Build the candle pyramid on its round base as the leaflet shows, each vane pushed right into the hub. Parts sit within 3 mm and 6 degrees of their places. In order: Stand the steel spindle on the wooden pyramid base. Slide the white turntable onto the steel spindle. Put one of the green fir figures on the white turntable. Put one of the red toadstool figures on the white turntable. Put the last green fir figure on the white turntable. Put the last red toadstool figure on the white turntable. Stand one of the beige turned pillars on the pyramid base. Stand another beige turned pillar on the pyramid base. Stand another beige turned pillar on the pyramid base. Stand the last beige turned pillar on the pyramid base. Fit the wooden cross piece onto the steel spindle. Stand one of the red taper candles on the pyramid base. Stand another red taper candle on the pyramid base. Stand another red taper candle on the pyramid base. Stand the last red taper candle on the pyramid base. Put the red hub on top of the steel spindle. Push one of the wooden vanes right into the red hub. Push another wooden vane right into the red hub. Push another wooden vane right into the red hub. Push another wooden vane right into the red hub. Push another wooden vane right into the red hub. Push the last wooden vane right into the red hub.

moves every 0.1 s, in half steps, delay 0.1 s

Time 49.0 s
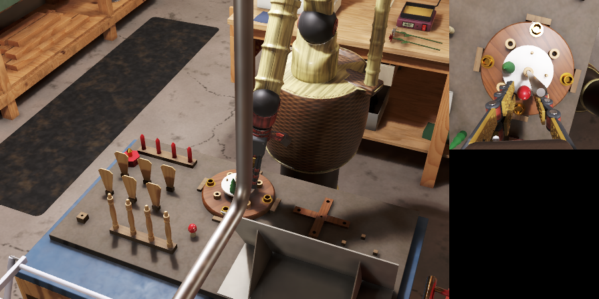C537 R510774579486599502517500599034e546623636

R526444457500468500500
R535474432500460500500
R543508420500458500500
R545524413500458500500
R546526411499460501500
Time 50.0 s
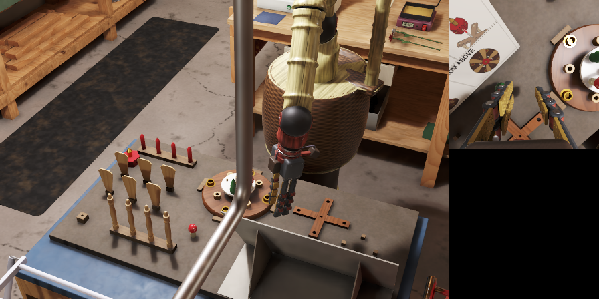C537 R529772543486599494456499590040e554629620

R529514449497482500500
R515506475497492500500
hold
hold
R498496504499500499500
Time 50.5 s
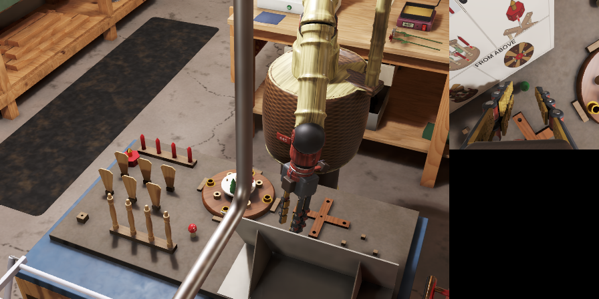C537 R536776531487599491442500582040e557635613

hold
hold
R500542503
R501582504
R501588507
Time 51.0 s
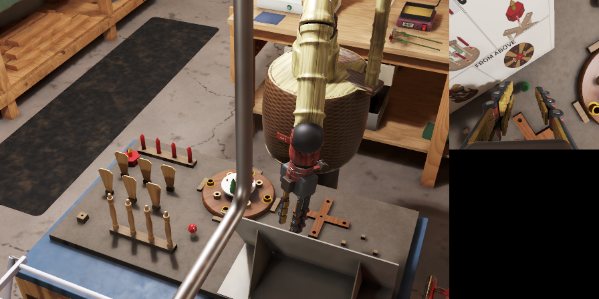C537 R535778531487599490442501582040e556636612

R499552501
R500520503
hold
hold
R500496503500500500460
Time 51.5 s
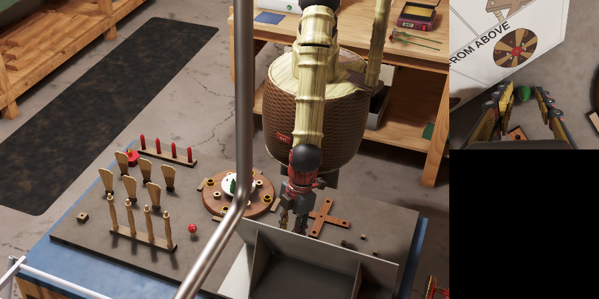C537 R535792531487599491442500582040e555644607

hold
hold
hold
hold
hold
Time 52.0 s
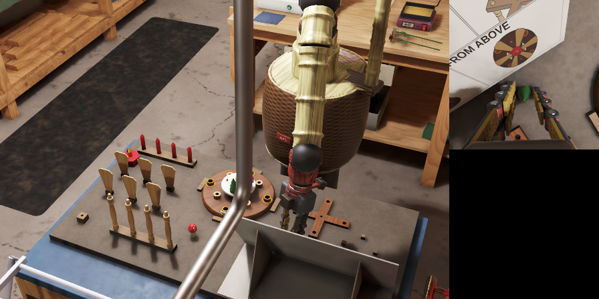C537 R535792531487599491442500582027e555644607

hold
hold
R500494503
R500476503
R500452508500498500500
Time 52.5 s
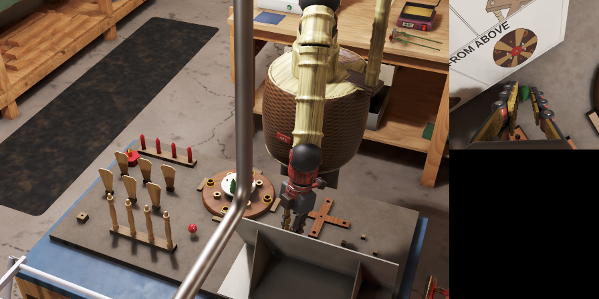C537 R535792531487599491442500582021e555644607

R497428527500488500500
R496422552500476500500
R492436580500470500500
R491458603500468500500
R490474613501468499500
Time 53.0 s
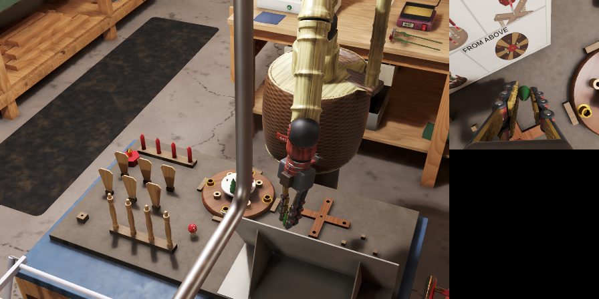C537 R535777540488599488432501573021e556631619

R488474611501468499500
R483476611503470500500
R477476608501470501500
R466480608503468500500
R453482603503468500500
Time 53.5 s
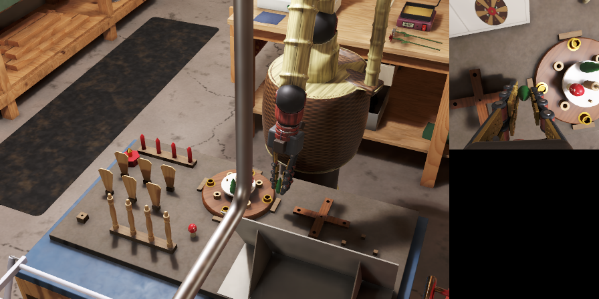C537 R531771568492599485414501551021e554618638

R434486591503468500500
R419492577501470501500
R408502560501470501500
R409514543501472501500
R435524524501480501500
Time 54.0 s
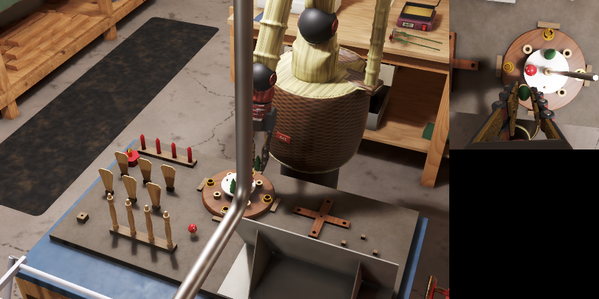C537 R514769589497599484403501525021e547614651

R468530510501490501500
R493520504
hold
hold
hold
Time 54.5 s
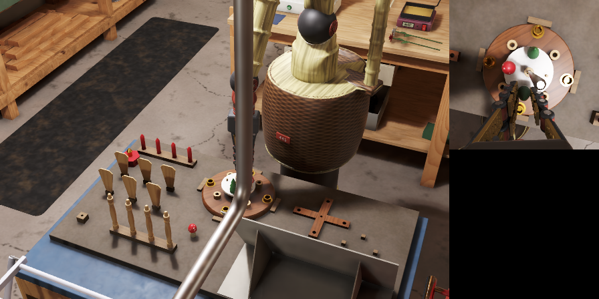C537 R505774592498599485401500516021e541618649

R497504503
R497510503
R497514503499500501500
R499512501
R500512503
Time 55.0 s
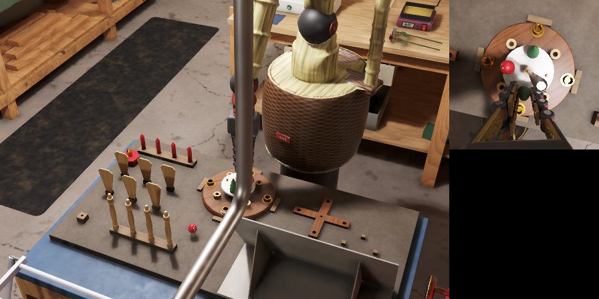C537 R505776592498599484401500516021e540619648

R500510503
R500506503
hold
R500498503
hold
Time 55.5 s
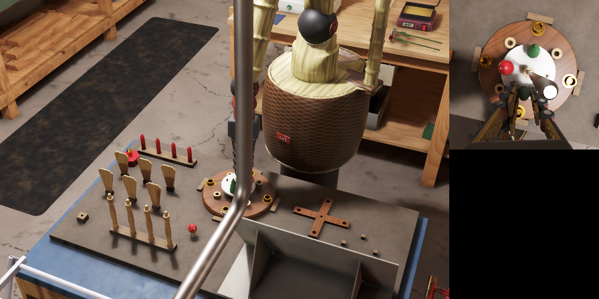C537 R505779592497599484401500516021e539621647

R500498503500500500512
hold
R500496503
hold
hold
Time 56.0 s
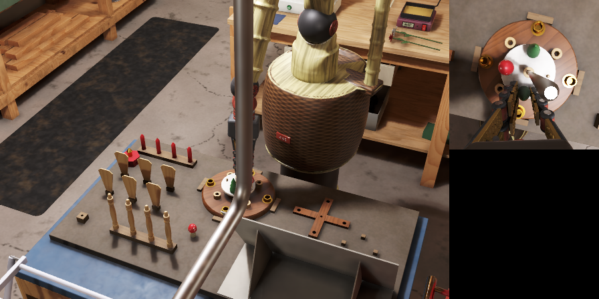C537 R505779592497599484401500516022e539621647

hold
hold
hold
R500490503
R500450503
R496410504500498500508
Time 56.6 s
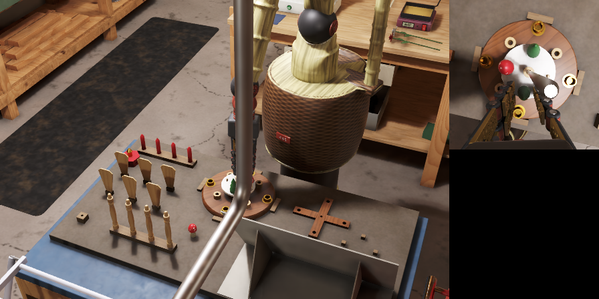C537 R505779592497599484401500516033e539621647

R478406517500488500500
R456436532500478500500
R425480531501472499500
R402510514501470499500
R395520483501470499500
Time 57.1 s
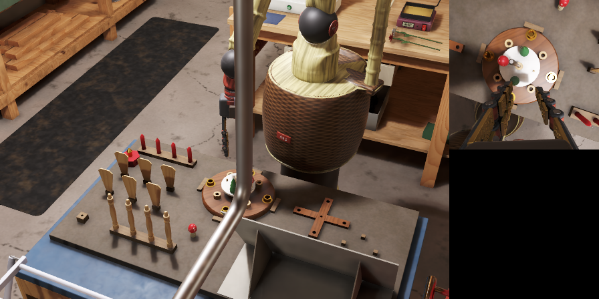C537 R497762597499599483400500503041e541613657

R403514453500470500500
R418504429500470503500
R431502416500470503500
R445504404500470503500
R453512399499470501500
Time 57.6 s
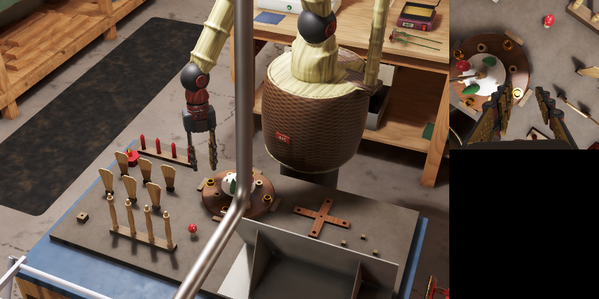C537 R474766584504599485403501477041e524624646

R468520394499470501500
R478526393499470501500
R492530391497470503500
R499532395496472501500
R506528415497480500500
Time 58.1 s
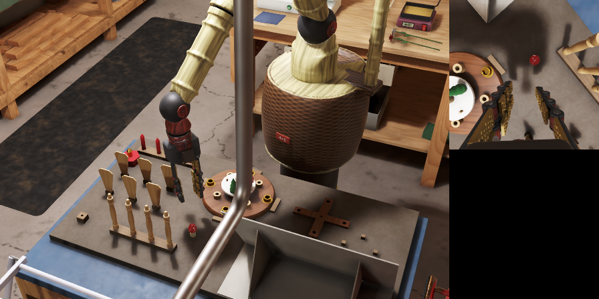C537 R465772556508599488413501451041e515640628

R508520441497488500500
R505508471
R503500494497498503500
hold
R501496504
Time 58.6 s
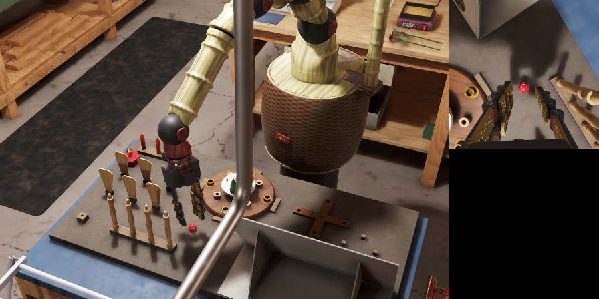C537 R466778542510599488418501443041e514649619

R500502500
R500532500
R501558501
R501560504
R500534503
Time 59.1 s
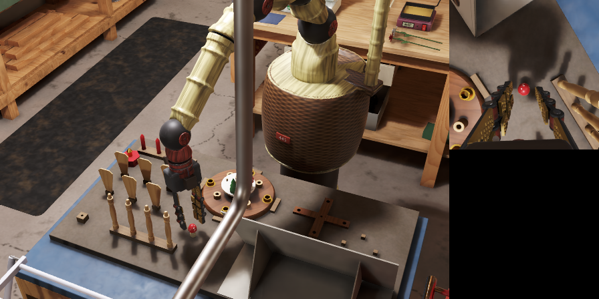C537 R467784542509599488418500442041e513652618

R501510504
R501498504
hold
R499496501500500500460
hold
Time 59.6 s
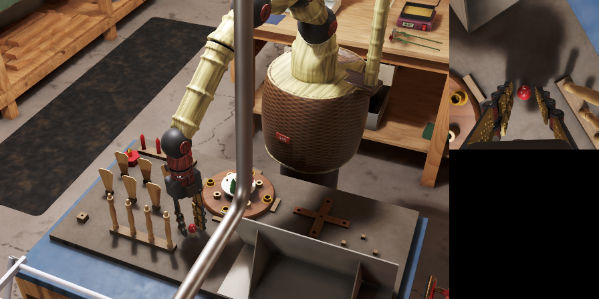C537 R466789542509599487418500442041e512655617

R500498503
hold
hold
hold
hold
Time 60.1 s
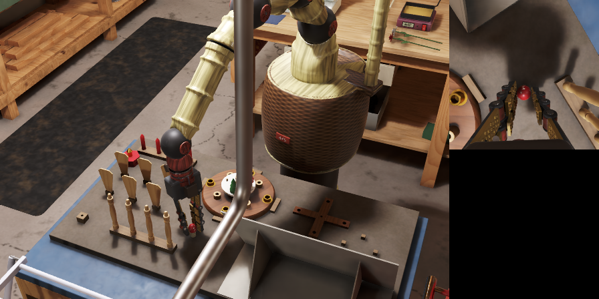C537 R466789542509599488418500442024e512655617

hold
R500492503
R500474503
R500452506
R498430521500490500500
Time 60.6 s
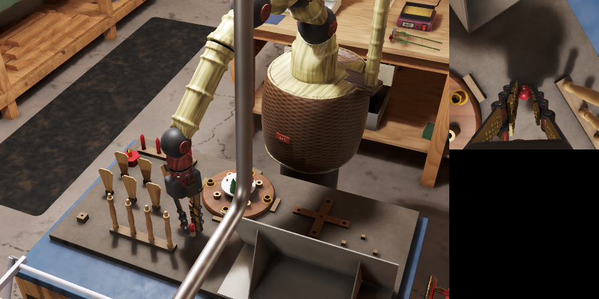C537 R466788542509599488418500442023e512654617

R497426547500480500500
R493442575499476499500
R495464595500476497500
R507478602501476499500
R521480600503474500500
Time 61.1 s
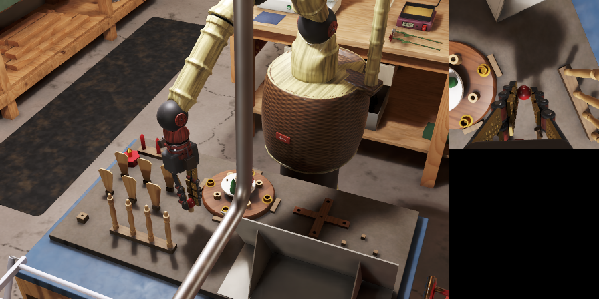C537 R465773555511599488428499431023e514642627

R540480594503474500500
R554478589501474499500
R570478577501474499500
R579482566501474499500
R587492553503474500500
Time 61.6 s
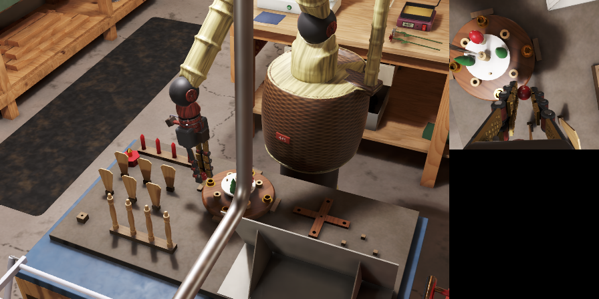C537 R476769578513599490445499416023e521629640

R583504543501476499500
R556514525501484499500
R525520512
R503514503
hold
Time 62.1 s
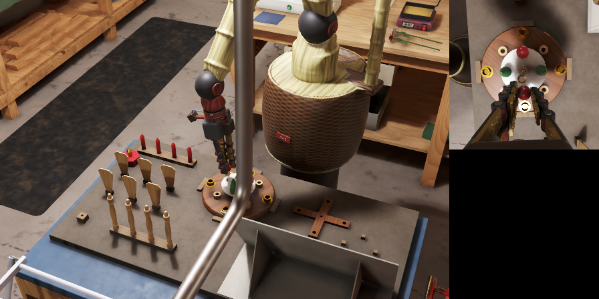C537 R492770587514599494459500409023e529624644

hold
hold
hold
hold
R500504503501502501500
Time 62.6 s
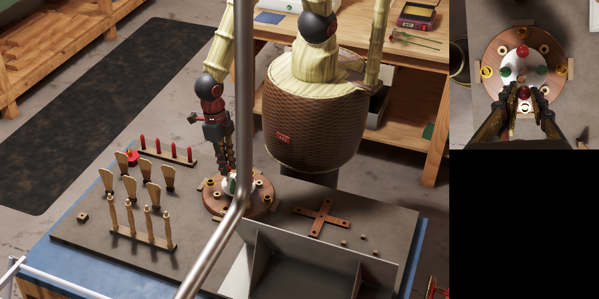C537 R492771587514599494459500409023e529625644

R500510503
R500512503501500501500
R500512503
R500512503
R500512503
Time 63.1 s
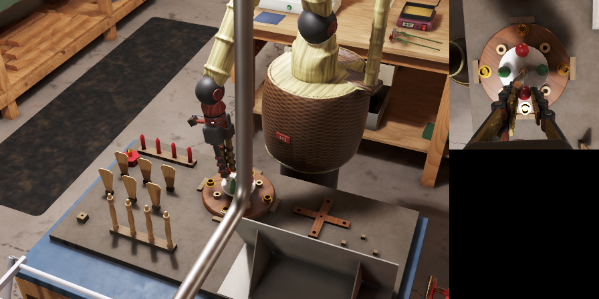C537 R492774587513599495459501409023e528626642

R500506503
hold
hold
hold
hold
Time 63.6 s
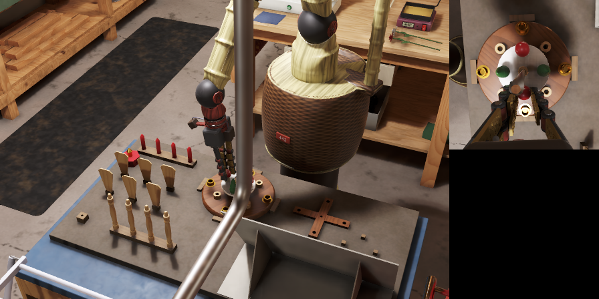C537 R492776587513599495459500409023e527627642

R500498503500500500512
hold
hold
hold
hold
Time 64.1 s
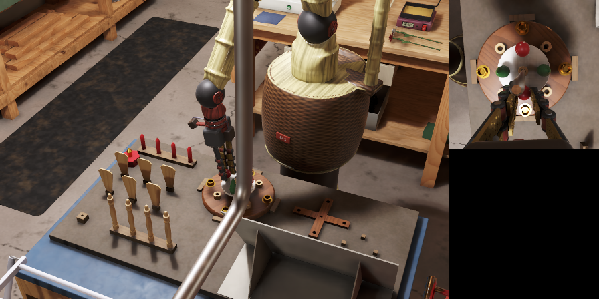C537 R492776587513599495459501409026e527627641

hold
R500486503
R500458503
R493430498500504500500
R474412489501514501500
